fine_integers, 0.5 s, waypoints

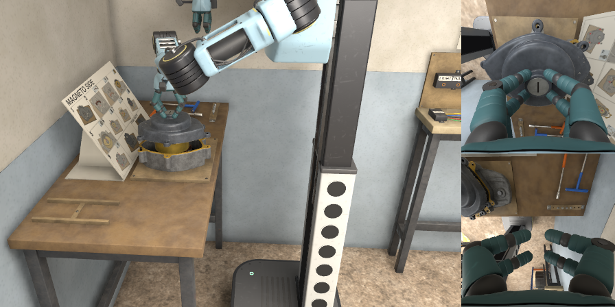R 345 -320 1206, -1 1 -100, 0 -100 -1, 16, tips 19 -16 109, 19 16 109, -19 16 109, -19 -16 109. L 418 -16 1026, 0 0 -100, 100 1 0, 16, tips 20 15 130, 19 -17 130, -19 -20 131, -19 20 131. Base. Camera 155 1162 1520, 5 -88 -47, -100 -6 0
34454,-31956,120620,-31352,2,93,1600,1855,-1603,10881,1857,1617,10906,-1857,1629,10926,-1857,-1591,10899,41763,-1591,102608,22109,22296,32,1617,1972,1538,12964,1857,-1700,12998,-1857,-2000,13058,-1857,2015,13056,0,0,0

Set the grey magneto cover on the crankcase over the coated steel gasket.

34295,-32035,120592,-31377,-23,39,1634,1856,-1554,10875,1857,1679,10892,-1857,1635,10919,-1857,-1595,10890,41552,-1404,101008,22105,22298,28,166,1791,-650,11866,2057,1703,10897,-1657,1803,10758,-1657,-1776,10666,52,-3,1
